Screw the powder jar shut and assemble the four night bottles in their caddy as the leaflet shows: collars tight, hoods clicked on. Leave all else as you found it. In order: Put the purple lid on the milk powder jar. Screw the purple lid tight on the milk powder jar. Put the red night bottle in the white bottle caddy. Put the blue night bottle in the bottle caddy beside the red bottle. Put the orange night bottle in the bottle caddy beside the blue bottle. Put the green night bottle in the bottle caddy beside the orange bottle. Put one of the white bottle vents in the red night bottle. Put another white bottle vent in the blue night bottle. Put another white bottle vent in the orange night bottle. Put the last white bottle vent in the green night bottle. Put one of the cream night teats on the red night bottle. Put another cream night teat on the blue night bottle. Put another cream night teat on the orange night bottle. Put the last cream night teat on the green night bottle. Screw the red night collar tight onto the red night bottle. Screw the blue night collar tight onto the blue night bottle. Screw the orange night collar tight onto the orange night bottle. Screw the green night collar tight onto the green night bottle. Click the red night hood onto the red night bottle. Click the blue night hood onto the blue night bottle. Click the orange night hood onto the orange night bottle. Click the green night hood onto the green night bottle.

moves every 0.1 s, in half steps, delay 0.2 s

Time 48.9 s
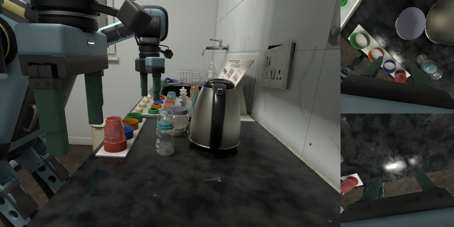C516 R473526320500600500494500400089e406491287 L488535426500600500553500415076e477464500

L566502586
L568504585
L568504585
L568502587502500499500e488512546
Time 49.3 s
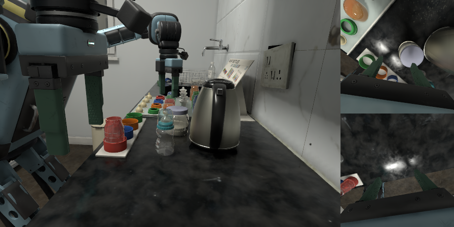C516 R473526320500600500494500400089e406492287 L503536445500600500553500415076e475467516

L566504586e489508537
L566504586
L566504586
L566504586
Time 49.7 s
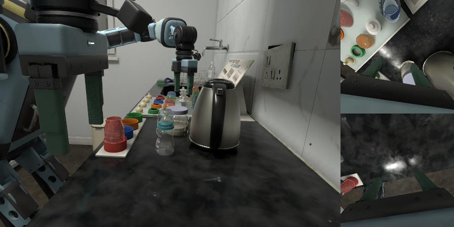C516 R473526320500600500494500400089e406491287 L517537464499600500553500415076e473470526

L562504581
L556502571
L543500554
L529502536
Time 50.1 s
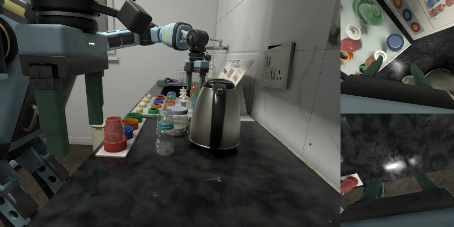C516 R473526320500600500494500400089e406491287 L531538482499600500553500415076e472474531

L515502518
hold
hold
L500500500
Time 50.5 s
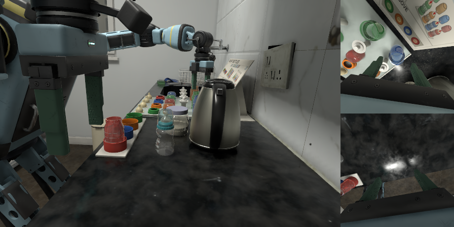C516 R473526320500600500494500400089e406491287 L537538489499600500553500415076e472476531

L500502500
L498516501
L498532501
L499548503e503514501
L500558500
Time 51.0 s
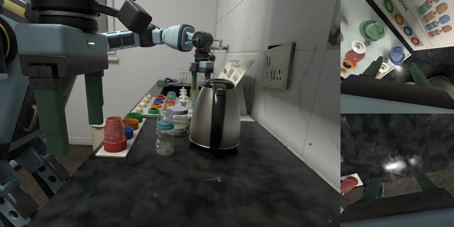C516 R473526320500600500494500400089e406491287 L537539489500600500553500415076e472477531

L500554500
L500546500
L500536500
L500526500
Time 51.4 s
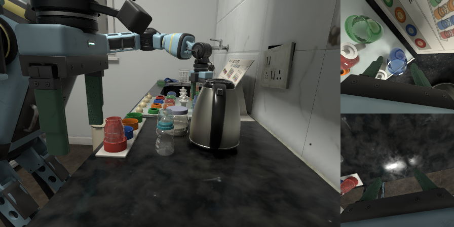C516 R473526320500600500494500400089e406492287 L537550489499600500553500415076e473481531

L500514500
hold
hold
L500500500500500500469
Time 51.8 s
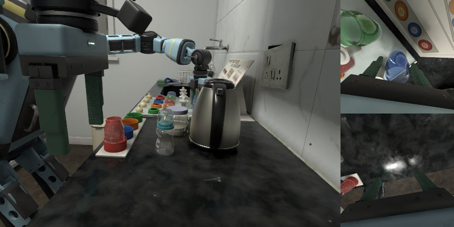C516 R473526320500600500494500400089e406492287 L537556489500600500553500415076e474484531

hold
hold
hold
hold
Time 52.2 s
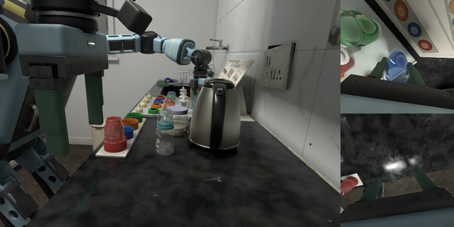C516 R473526320500600500494500400089e406492287 L537556489500600500553500415055e474484531

hold
L500480500
L498458501
L497432497
L493418492
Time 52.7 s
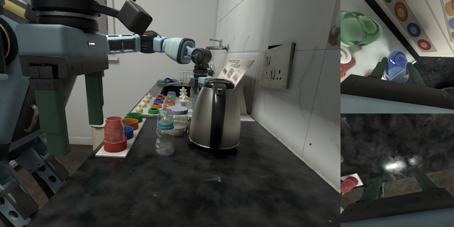C516 R474526320500600500494500400089e406492287 L537553489500600500553500415055e473484531

L485406482
L472410472e489450498
L457422457e487452499
L444442445e487458499
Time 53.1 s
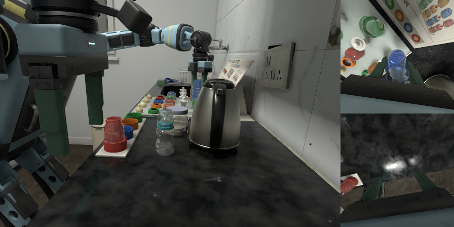C516 R473526320500600500494500400089e406492287 L534535486500600500553500415055e472476532

L435472433
L431494428
L430506426
L429510427
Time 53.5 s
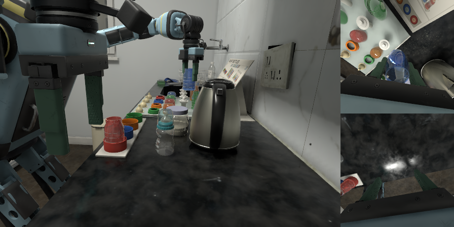C516 R473526320500600500494500400089e406491287 L521525474500600500553500415055e469467531

L428512425
L428512425e509488469
L429512427e509484462
L429512427e511486457
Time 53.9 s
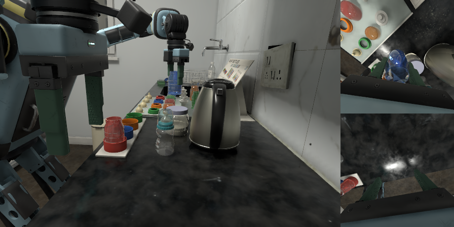C516 R473526320500600500494500400089e406491287 L506527458500600500553500415055e470465527

L428512425e513488450
L428514425e512488444
L429514427e511490440
L429512427e509490434
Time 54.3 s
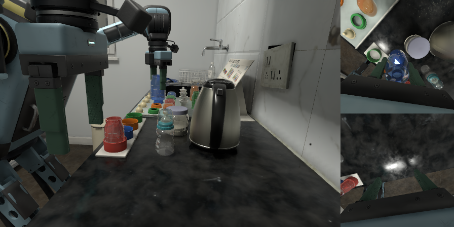C516 R473526320500600500494500400089e406491287 L490530442500600501553501416055e473462518

L429516427e507492431
L432520430498500501500
L438530436
L449540447
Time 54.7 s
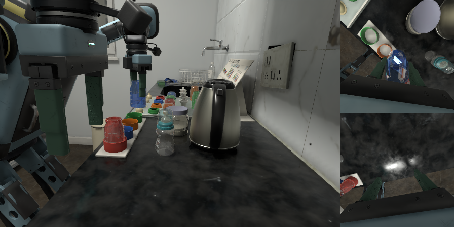C516 R473526320500600500494500400089e406492287 L474533426500600501554501416055e475459503

L468540467
L485534484
L496520495
hold
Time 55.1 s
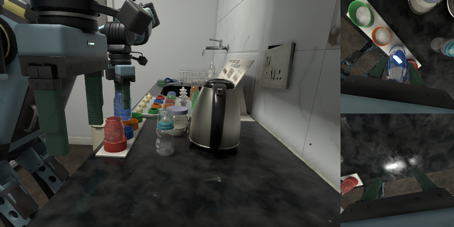C516 R473526320500600500494500400089e406492287 L464541416500600500554500416055e476462490

hold
hold
L500516500
L501532502
L501540502e505516490
